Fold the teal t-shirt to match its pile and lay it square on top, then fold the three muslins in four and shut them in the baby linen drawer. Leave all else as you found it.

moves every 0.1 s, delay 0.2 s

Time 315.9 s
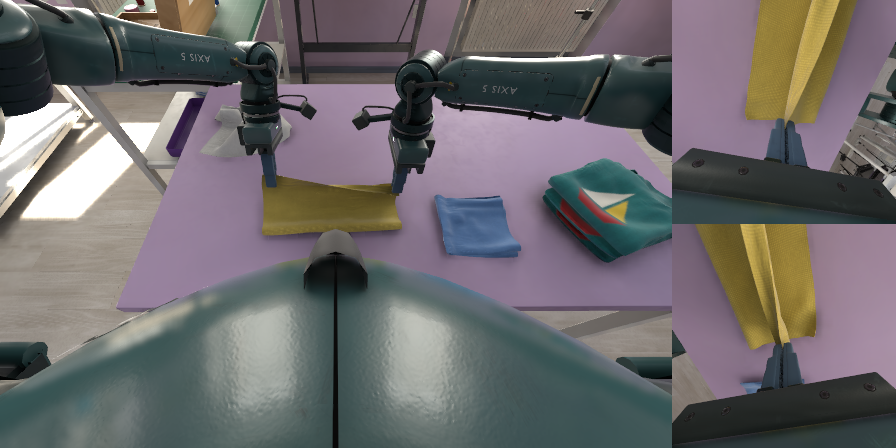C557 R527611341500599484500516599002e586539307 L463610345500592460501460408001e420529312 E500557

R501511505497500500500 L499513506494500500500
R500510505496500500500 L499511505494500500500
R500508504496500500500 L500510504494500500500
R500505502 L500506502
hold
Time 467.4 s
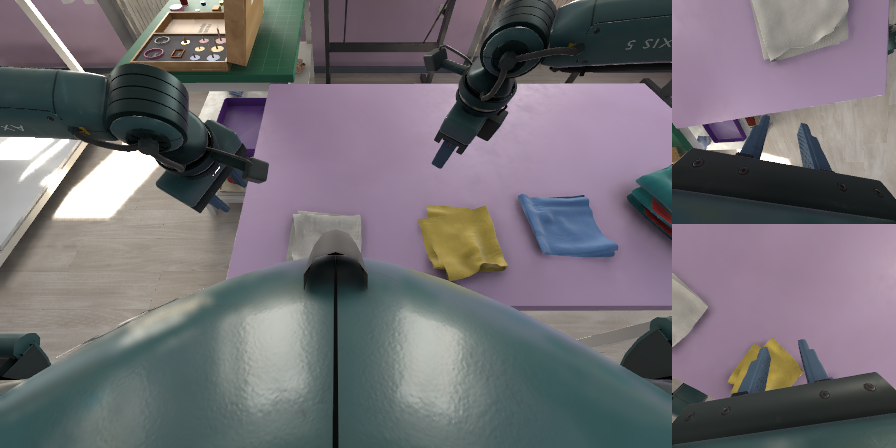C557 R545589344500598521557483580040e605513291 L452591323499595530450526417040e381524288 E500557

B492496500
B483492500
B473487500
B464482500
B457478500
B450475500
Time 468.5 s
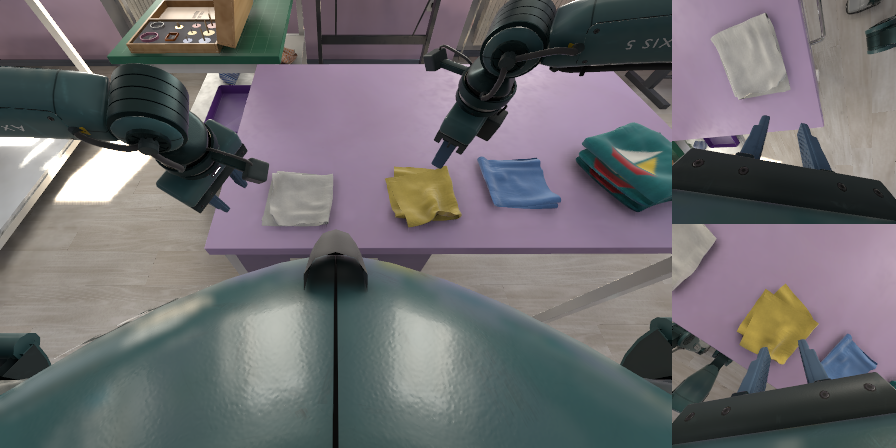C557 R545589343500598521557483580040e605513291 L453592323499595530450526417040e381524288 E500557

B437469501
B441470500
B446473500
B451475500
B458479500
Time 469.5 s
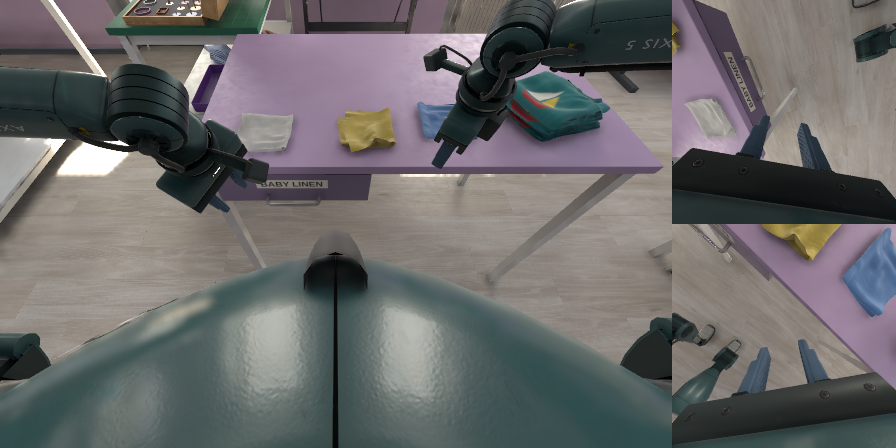C557 R545589344500598521557483580040e604513292 L452591323499595531450526417040e381524288 E500557

hold
hold
hold
hold
R500504500e500504500 L500504500e500504500
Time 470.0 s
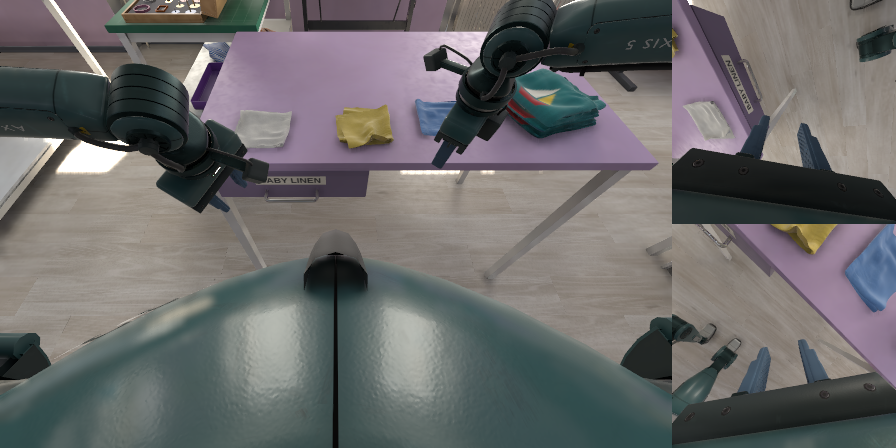C557 R545589343500598521557483580040e605513291 L453592323499595530450526417040e381524288 E500557

R500511500e500511500 L500512500e500511500
R500520500e500519500 L500520500e500519500
R500525500e500524501 L500525500e500524500
R500527500e500524501 L500526500e500525501
R500523500e500521500 L500523500e500522500
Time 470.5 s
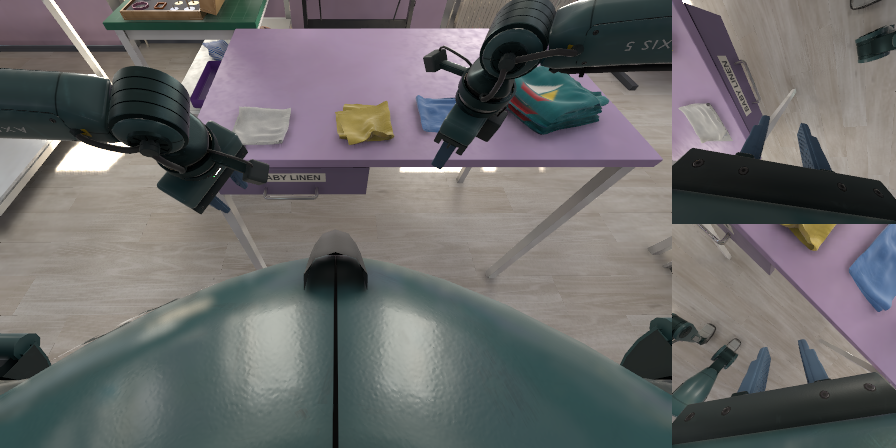C557 R545589343500598521557483580040e604513292 L453592323499595530450526417040e381524288 E500557

R500518500e500520499 L500518500e500519499
R500509500e501514498 L500509500e500513499
hold
hold
hold
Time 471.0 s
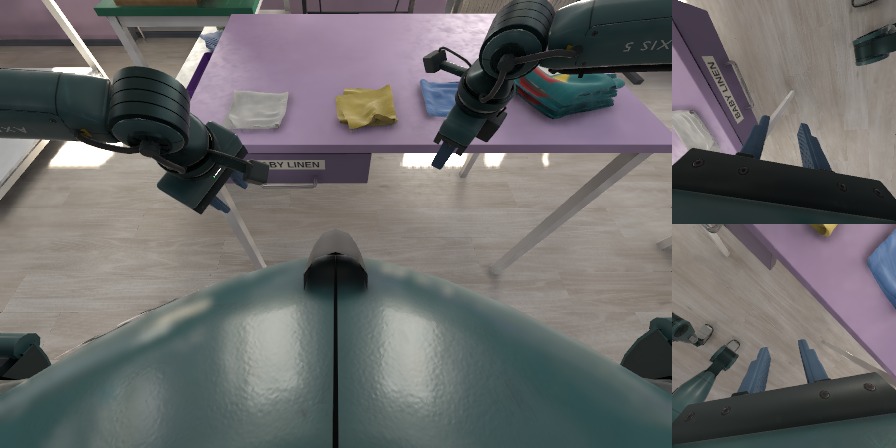C557 R545589343500598521557483580040e605513291 L453592323499595530450526417040e381524288 E500557

hold
L500501500
L501501500
L504503498498499497500
L509507496496497494500
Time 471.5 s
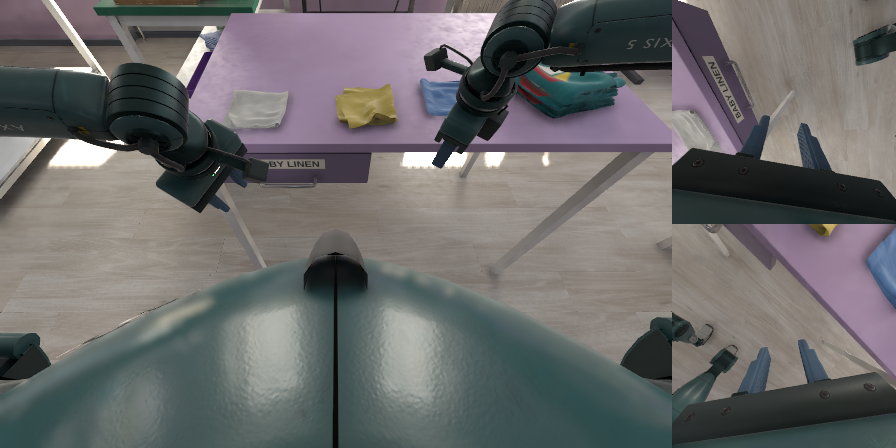C557 R545589343500598521557483580040e605513291 L453591323499595530450526417040e381524288 E500557

L515511493494495490500
L522514490492493486500e501507502
L528515488489490481500e501510501
L533514486486487478500e500512501
L538513485483484475500e500516501
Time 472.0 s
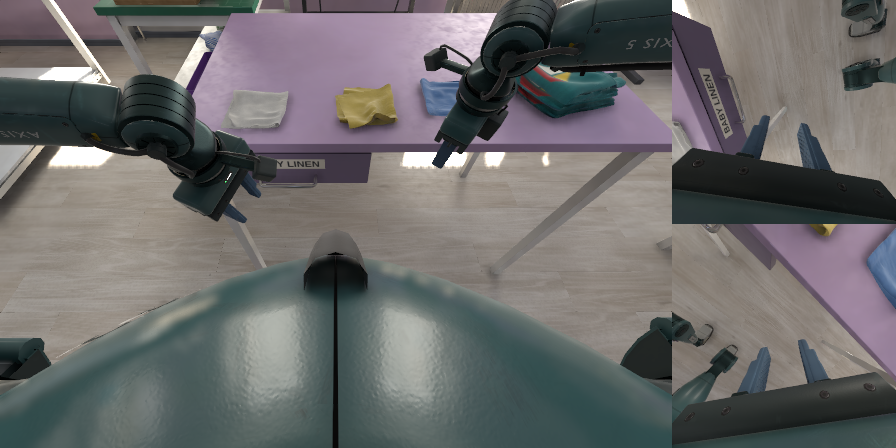C557 R545589343500598521557483580040e605513291 L460596320513597521461525411040e381527288 E500557

L541510487481481473500e501518501
R500501500 L543507490479477471500e501522500
L543502495477474470500e500522499
L541499500475471469500e500523498
L537496509474468469500e500524497
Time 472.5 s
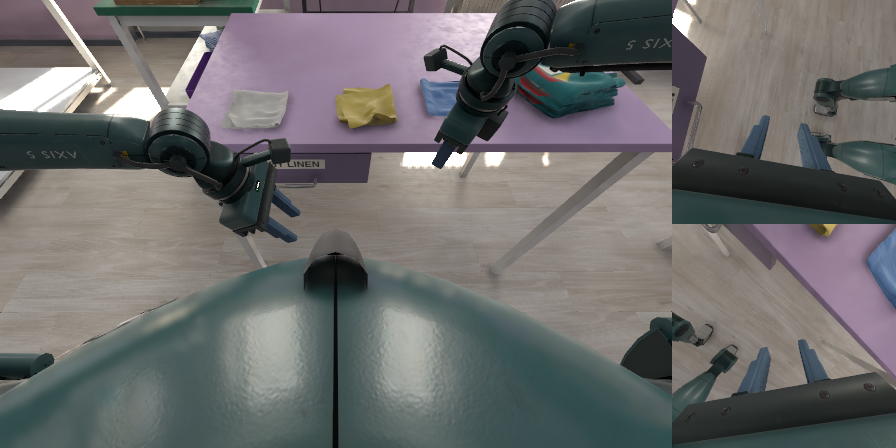C557 R545589343500598521557483580040e605513291 L481602313553585502502501400040e381535289 E500557

L530495518472465469500e500526495
L521496526472463470500e500525494
L511500534472461471500e500525493
L500505539472460472500
L489511542473460474500
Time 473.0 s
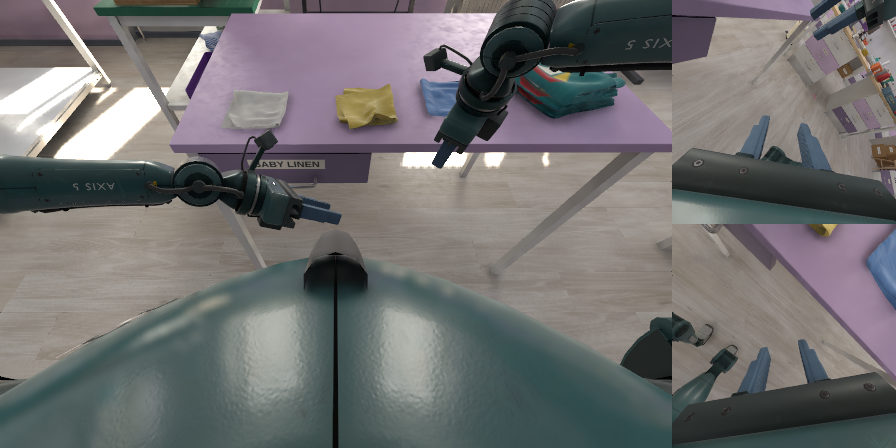C557 R545589344500598521557483580040e605513291 L496600321587547514542444428040e382548288 E500557

L478518542475460476500
L469523539478461479500e501520491
L463528534480463482500e501517491
L460530528483466484500e501516491
L458532520485468486500e501515491
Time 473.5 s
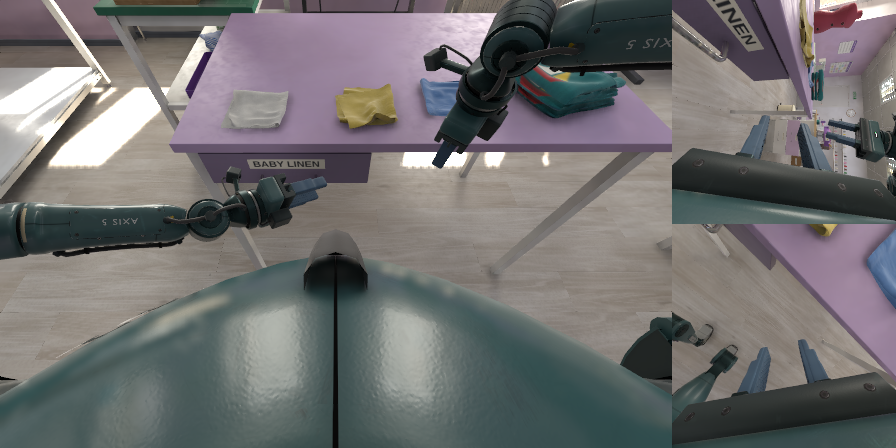C557 R545589343500598521557483580040e605513291 L489607340580527554538408489040e382560283 E500557

L458531515488471489500e501513492
L462527509490475492500e501512492
L467523505492479494500e500509493
L474518502495484495500e500507495
L481513501497489497500e501505497
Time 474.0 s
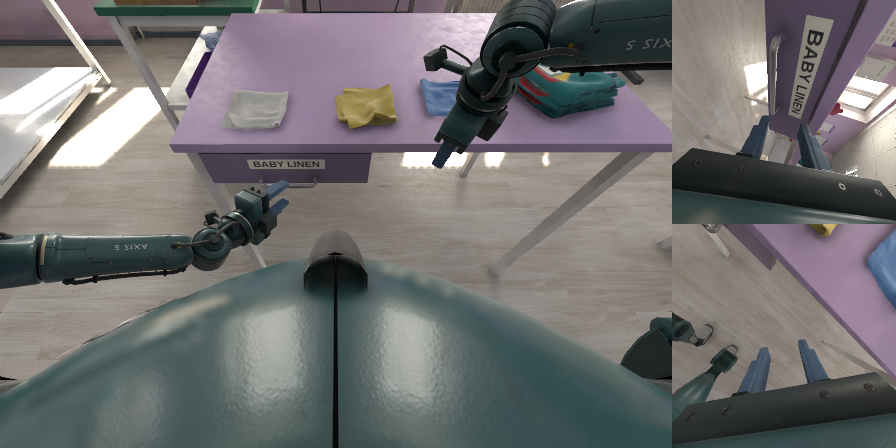C557 R545589343500598521557483580040e605513291 L466624350545530584508405529040e382567278 E500557

L490508500498494499500
hold
hold
L500500500500500500500
hold
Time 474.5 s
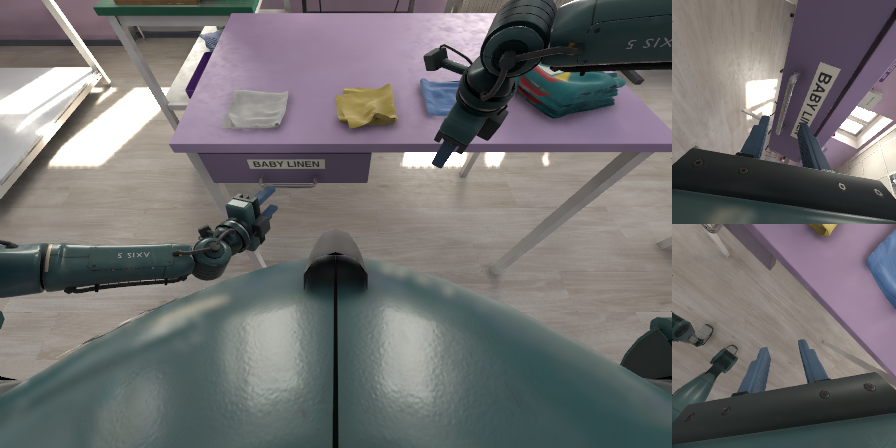C557 R545589344500598521557483580040e605513291 L459628351534532588500406534040e382569276 E500557

L500500501500500500490
L499501504499502499500
L499502508497505497500
L498503512495508496500
L499503514494510496500
L500504516494511495500
L502506516494511495500
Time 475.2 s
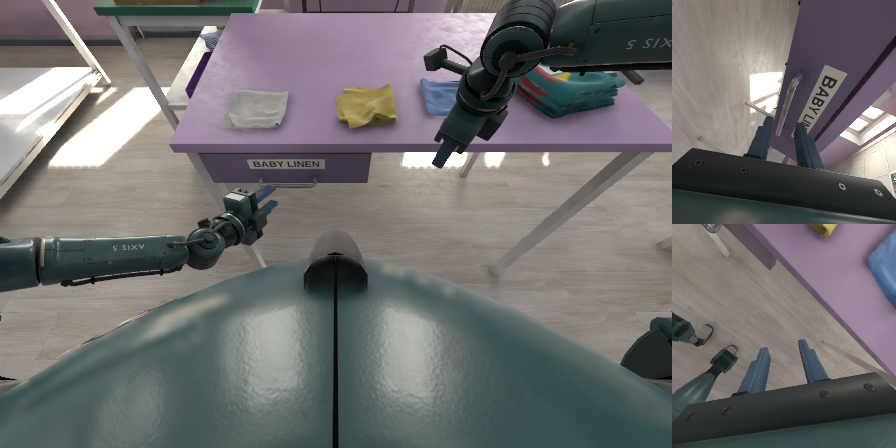C557 R545589343500598521557483580040e605513291 L459629355543535584499408539030e382568277 E500557

L503507515495509496500
L504507515496506498500
L505507514498503499500e510509505
L507506513
L507505510
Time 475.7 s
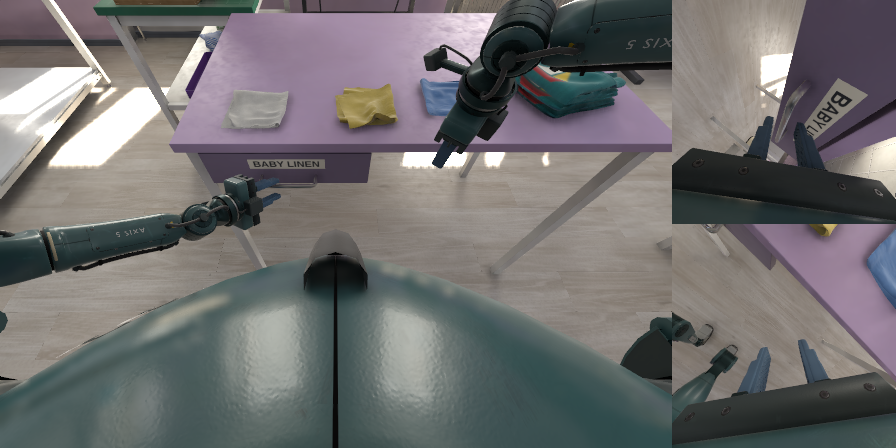C557 R545589343500598521557483580040e605513291 L460632362556538573500412547030e383570277 E500557

L505504508
hold
L501501502
hold
hold
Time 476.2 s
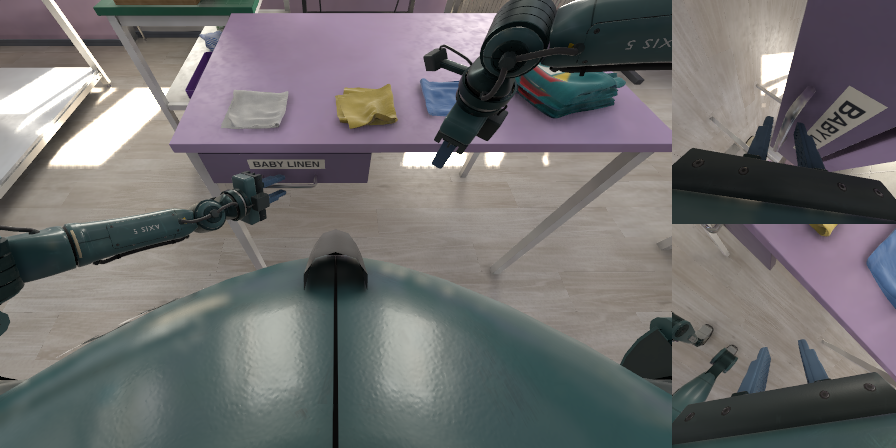C557 R545589343500598521557483580040e605513291 L463635367557538572500412547030e388573279 E500557

hold
L500500500500500500470
hold
hold
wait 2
L500499500
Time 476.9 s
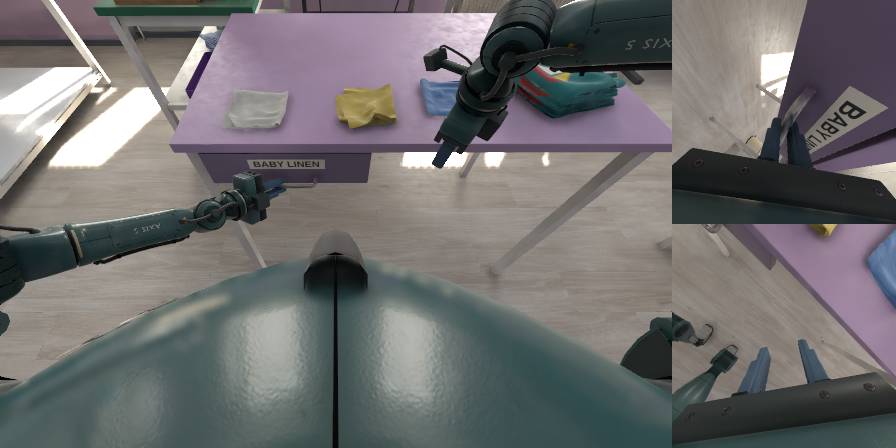C557 R545589343500598521557483580040e605513291 L463635367557539572500412547010e388573280 E500557

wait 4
L500499499
L500499497
L500499495
L500499491
L500499487
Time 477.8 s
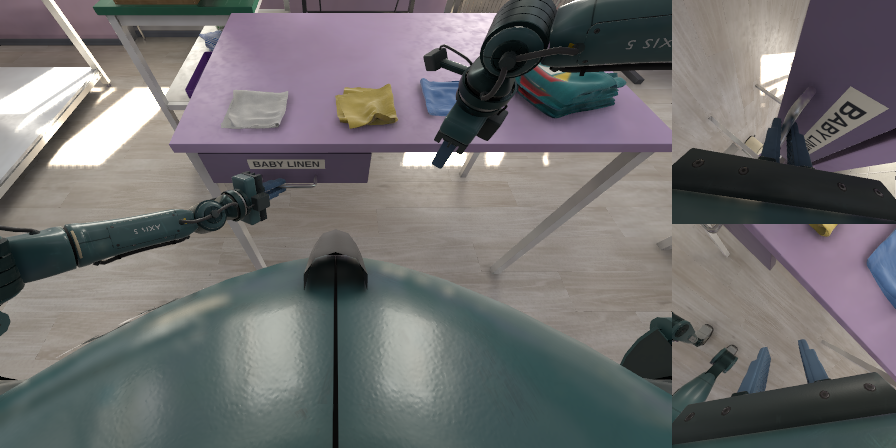C557 R545589343500598521557483580040e605513291 L463635366557538573499412547009e388574279 E500557

L500499483
L501499480
L501499478
L501499476
L501499474
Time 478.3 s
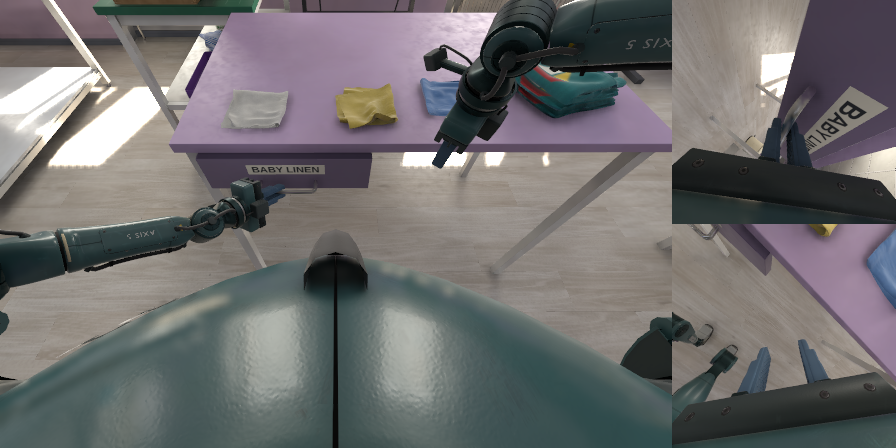C557 R545589343500598521557483580040e605513291 L463635361557538573499412547009e386572278 E500557

L501499473
L501499473
L501499473
L501499473
L501499473499501501500
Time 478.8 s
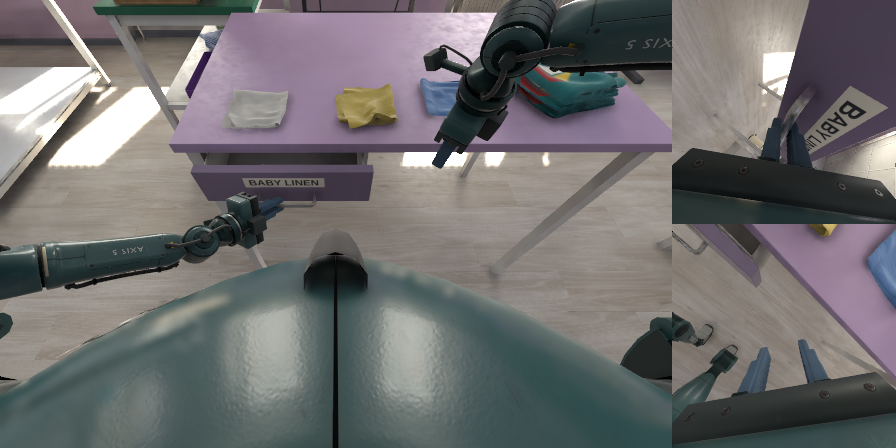C557 R545589343500598521557483580040e605513291 L463635351556538573499412547009e382571274 E500557

L501499473
L501499473
L501499472
L501499472
L501499472500501501500
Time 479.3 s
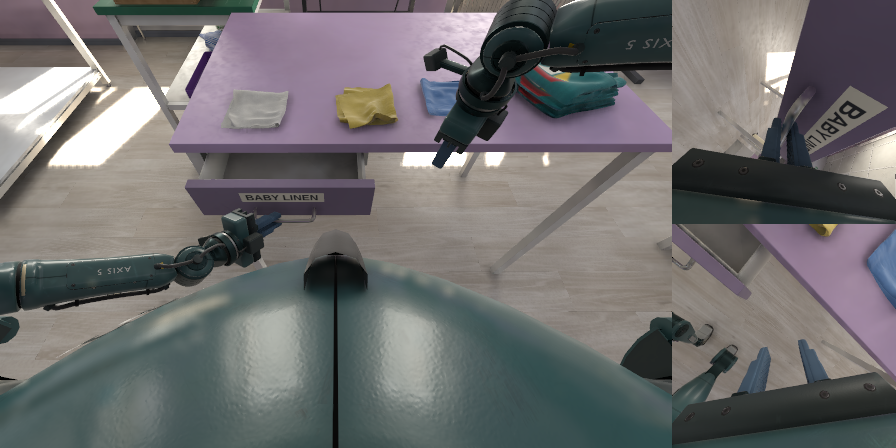C557 R545589343500598521557483580040e605513291 L463635339556538573499412547009e378570269 E500557

L501499474
L501499476
L501499479
L501499481
L501499484
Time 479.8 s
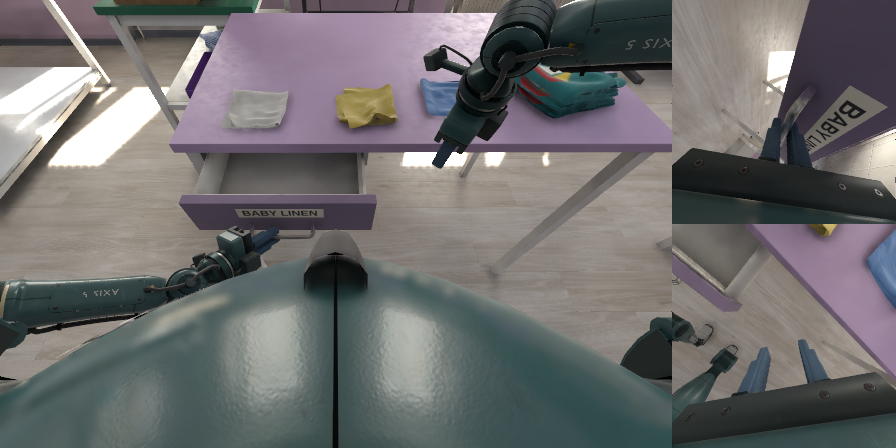C557 R545589343500598521557483580040e605513291 L463635329556538574499412547009e376569264 E500557

hold
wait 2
L501499494
L501499492
L501499490
L501499488
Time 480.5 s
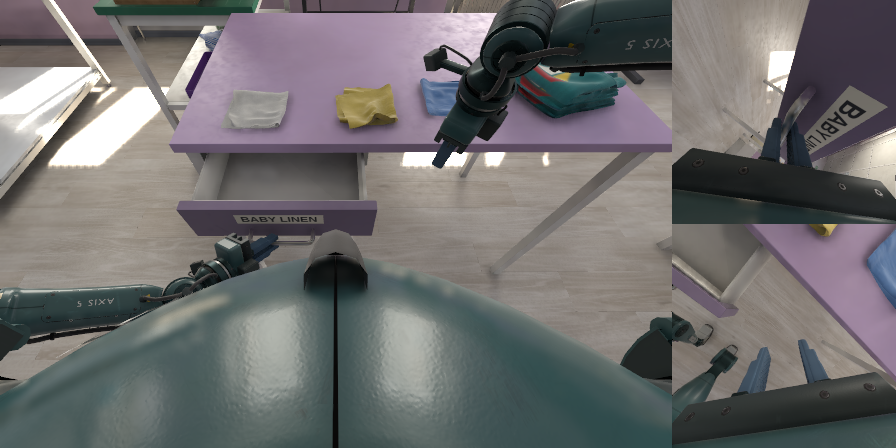C557 R545589343500598521557483580040e605513291 L463635325556538574499412547009e375569262 E500557

L501499487
L501499487
L501499488
L501499488
L501499488
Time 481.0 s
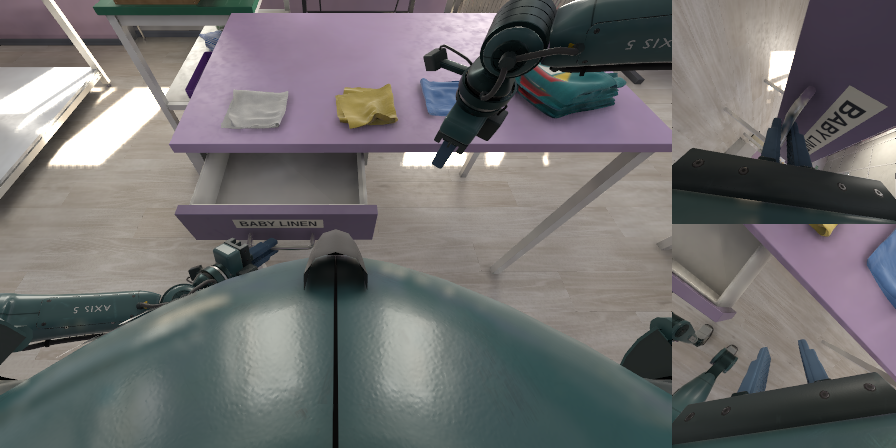C557 R545589343500598521557483580040e605513291 L463635323556538574499412547009e374569261 E500557

L501499488
L501499488
L501499488
L501499487
L501499487
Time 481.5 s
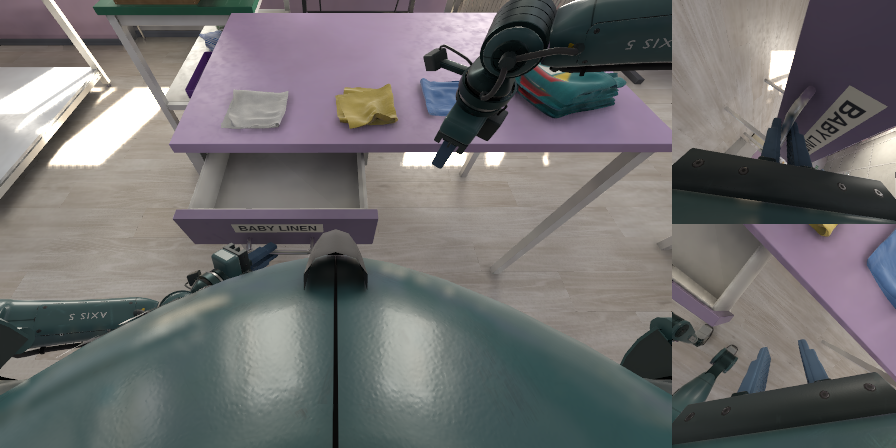C557 R545589343500598521557483580040e605513291 L463635319556538574499412547009e374569260 E500557

L501499488
L501499488
L501499488
L501499487
L501499488
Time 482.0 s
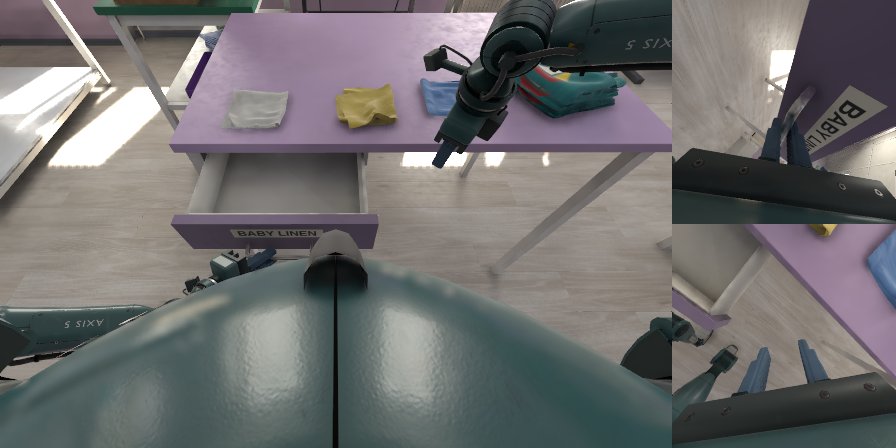C557 R545589343500598521557483580040e605513291 L463635316556538574499412547009e373569258 E500557

L501499488
L501499488
L501499488
L501499488
L501499488
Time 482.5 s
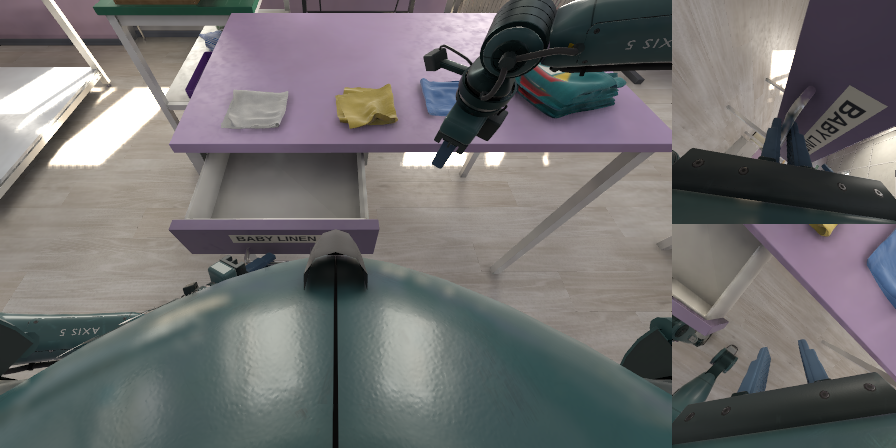C557 R545589343500598521557483580040e605513291 L463635313556538574499412547009e373569257 E500557

L501499487
L501499487
L501499488
L501499488
L501499488
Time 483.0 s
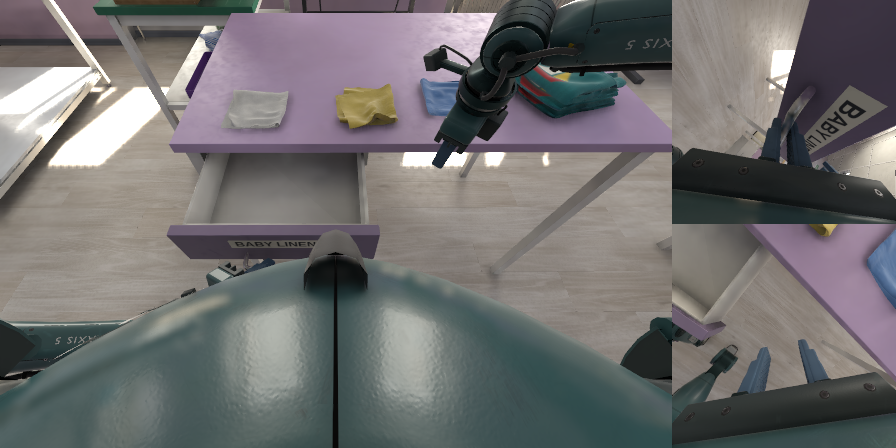C557 R545589343500598521557483580040e605513291 L463635310555538574499412547009e372569256 E500557

L501499487
L501499487
L501499487
L501499488
L501499488e498497500
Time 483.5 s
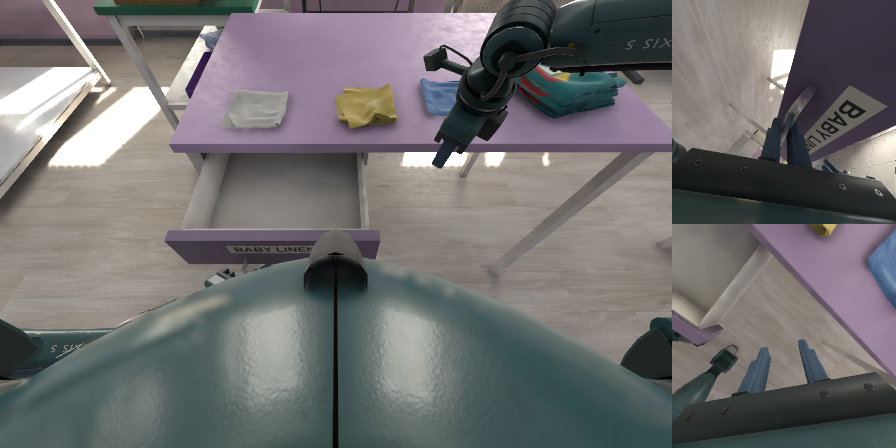C557 R545589343500598521557483580040e605513291 L463635307555538574499411547009e372569254 E500557

L501499488
L501499488
L501499487
L501499487
L501499488
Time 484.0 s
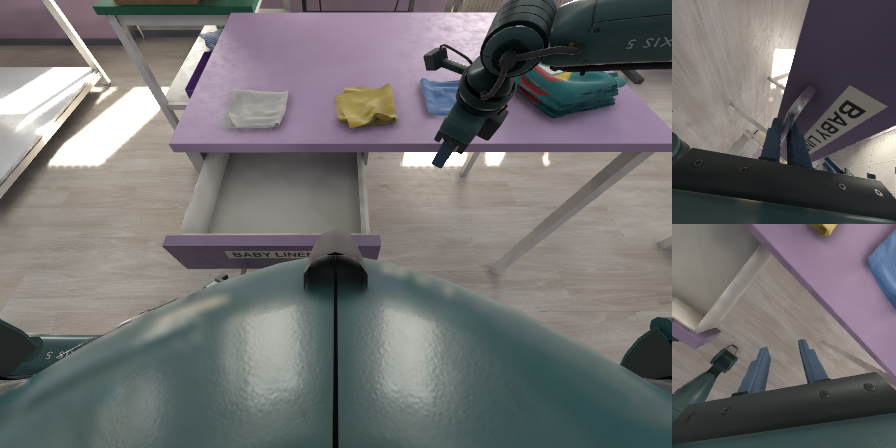C557 R545589343500598521557483580040e605513291 L463634304555538574499411547009e372569254 E500557

L501499488
L501499488
L501499487
L501499487
L501499487
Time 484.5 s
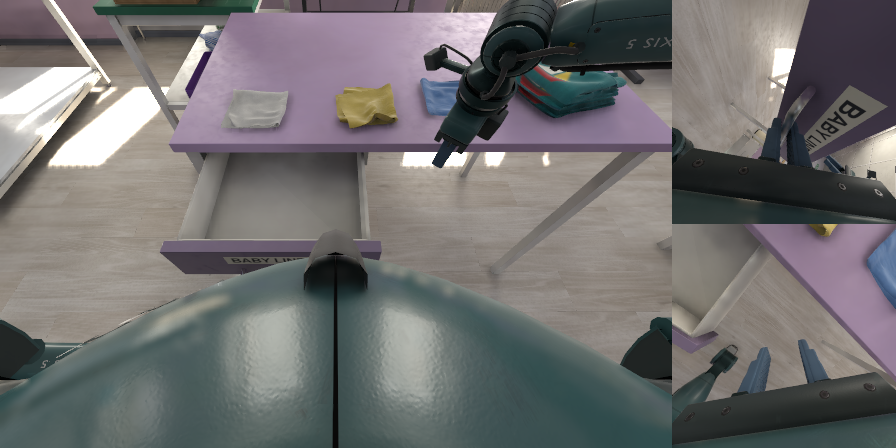C557 R545589343500598521557483580040e605513291 L463634301555538574498411546009e372569253 E500557

L501499488
L501499489
L501499490
hold
hold
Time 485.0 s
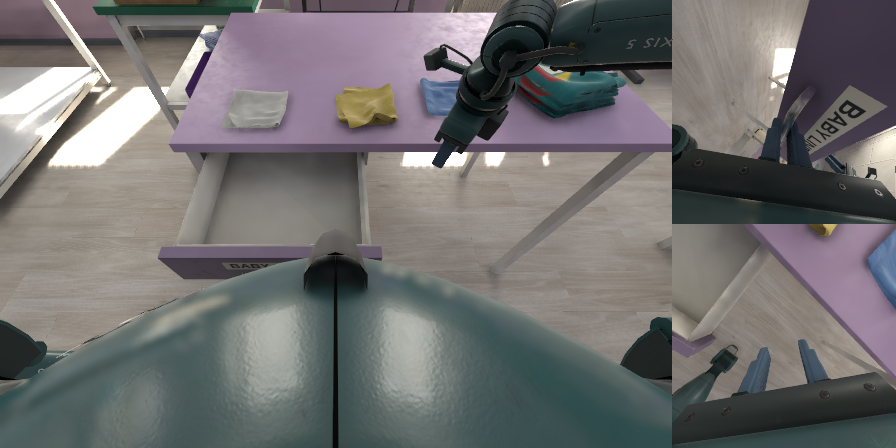C557 R545589343500598521557483580040e605513291 L463634298555538574498411546009e371569252 E500557

L500500500500500500500
hold
hold
hold
hold
L500500499500500500520
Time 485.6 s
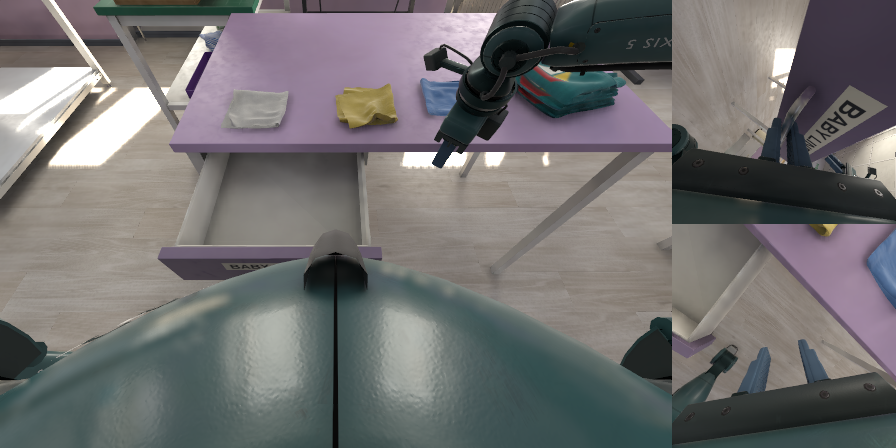C557 R545589344500598521557483580040e605513291 L463634298555538574498411546009e371569252 E500557

hold
hold
L500500500
hold
hold
hold
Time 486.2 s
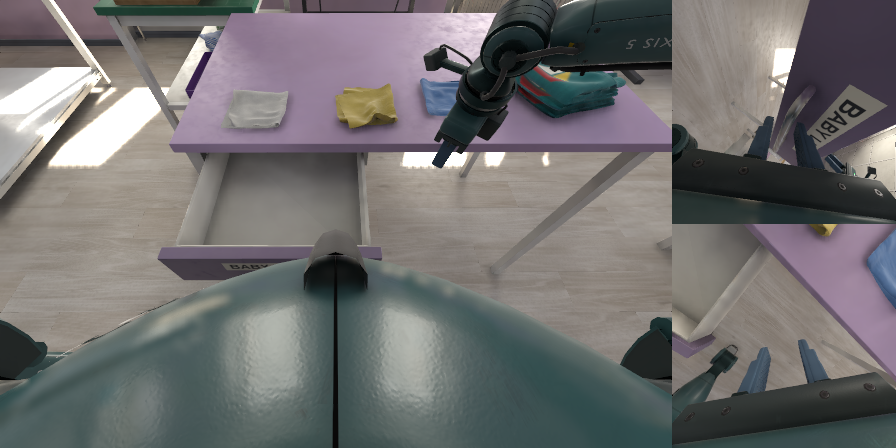C557 R545589343500598521557483580040e605513291 L463634298555538574498411546029e371569252 E500557

hold
L497500495500502500500
R499500501 L495499490499504500500
L492499488499505499500
L490498490500505498500
L488496490500506497500
L488493489500508497500
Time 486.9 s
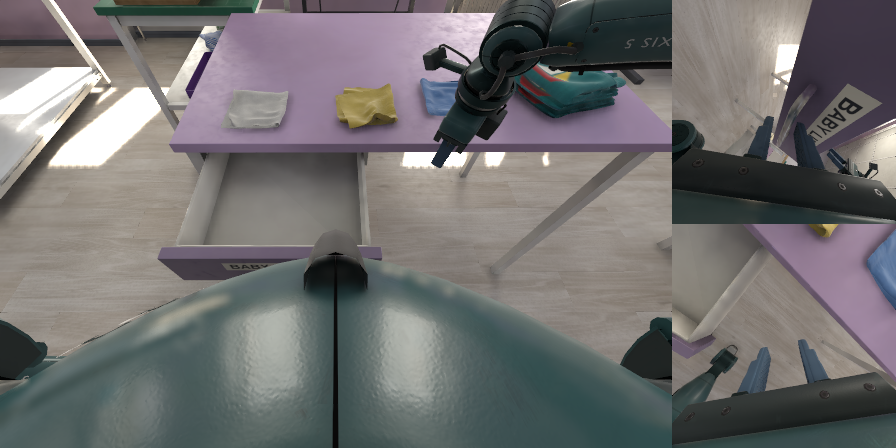C557 R545589344500598521557483580040e604513292 L461634295559538571500412547029e369566250 E500557

L491491492501507497500
L495489495503505498500
L498485498506501500500
L499481500509498501500
L500478501510496501500
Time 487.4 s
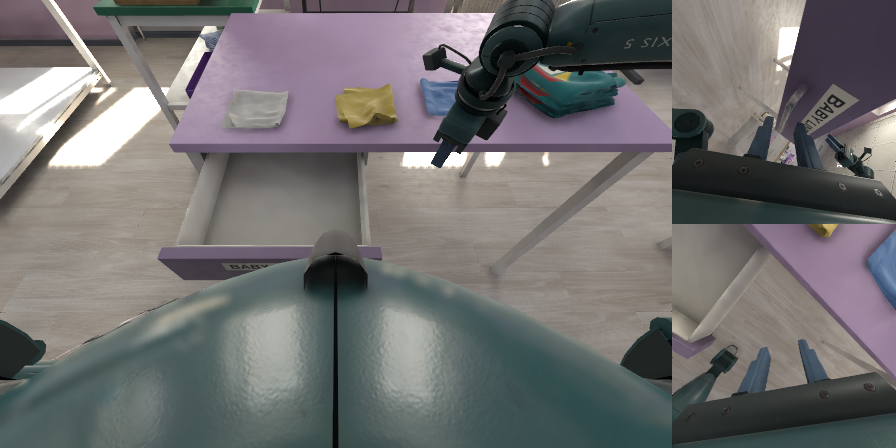C557 R545589344500598521557483580040e604513292 L456630290568534565501411546029e366558247 E500557

L500475502511496502500
L501472503511496502500
L502470505510496501500
L503468508510495501500
L504467511510495501500
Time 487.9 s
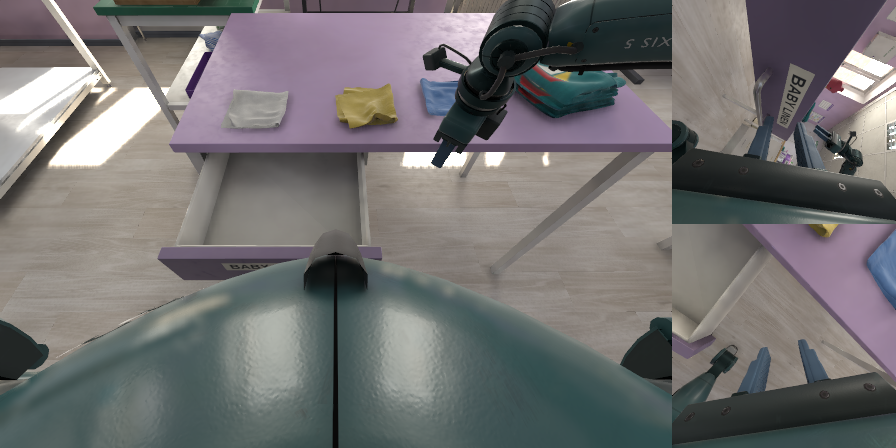C557 R545589344500598521557483580040e604513292 L456619291564524573502404529029e365555244 E500557

L503469514508495501500
R500500501500501500503 L501472518506495500500
R498497505501503501500 L500474524505495500500
R496495509502505503500 L500476528504494501500
R494493512503506503500 L499479531503493501500
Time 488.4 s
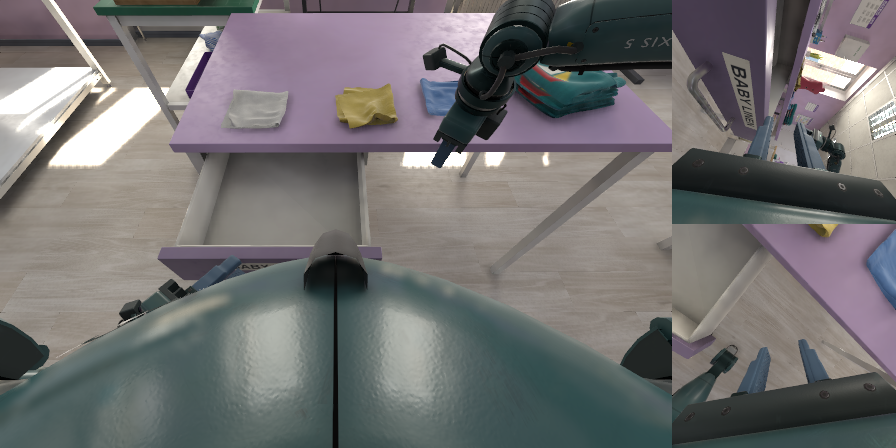C557 R545589344500598521558483580043e604513292 L457603297556513582501401515029e364553244 E500557

R494493514503507503504 L499483534502493501500
R493493515503508504500 L498489535499493501500e504505516
R492493516504509504503 L498493534496492501500
R492494517504509504500 L497495534494492501500
R491494517504508504500 L496497535492492502500
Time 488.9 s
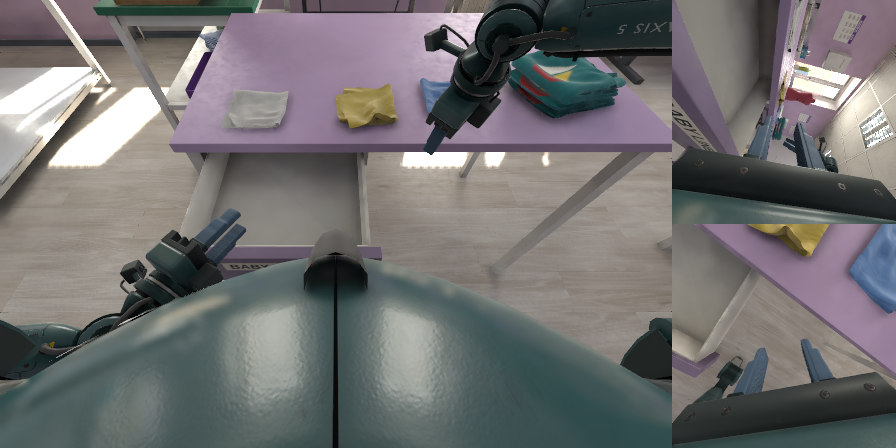C557 R542585350498597525567483572047e602513293 L456593314546511588502401511029e365554249 E500557

R491495518504509504500 L495498536491491502500
R491495519504509504505 L494498536491491502500
R490496520504510504500 L494499536491491502500
R490496520504510504503 L494500535491491502500
R489497521504510504500e487498509 L494500535491492502500e510498526
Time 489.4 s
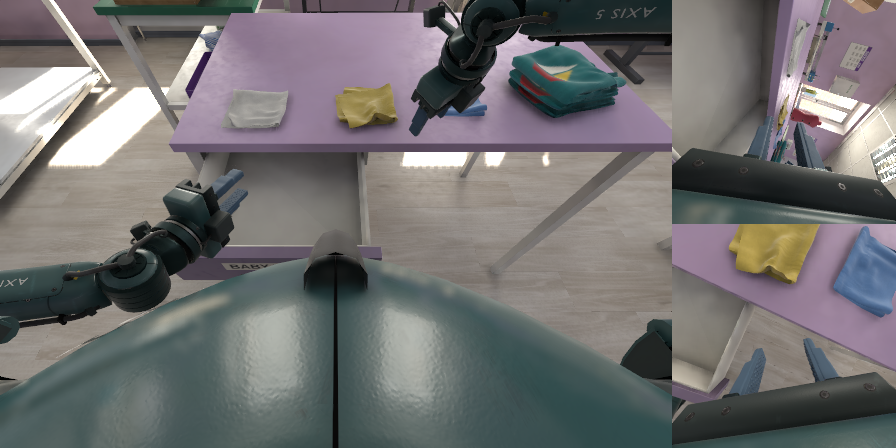C557 R537582359496594533579484559055e598513297 L454591332532524592502403525029e368556259 E500557

R489498522505510505504e486499509 L494500535492493502500
R489499521505509505500 L495501534492495502500
R489500521504509504503 L496501534492496502500
R488500522504510504500 L496500533492496502500
R487501522505510504504 L495501532492496502500
